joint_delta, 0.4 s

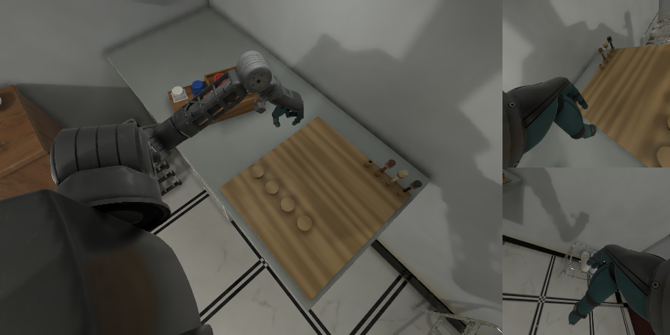R joints -54 54 47 131 58 -57 14, 367 -465 929, 0 0 -100, 100 0 0, 96, tips 15 -12 123, 21 106 124, 4 106 125, -13 107 122. L joints -14 34 29 123 50 -83 -11, 422 441 924, 0 -1 -100, -99 17 0, 23, tips 15 -21 124, 15 -73 125, 6 -43 74, -10 -40 66. Torso joints 358. Base. Head 72 64. Camera 179 59 1501, 14 42 -90, 95 -31 0

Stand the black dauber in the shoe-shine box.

R500500500499500501499500t500500500i500500500m500500500r500500500 L655520315431456515539501t500501500i500500500m500500500r500500499 B500500500 E499500
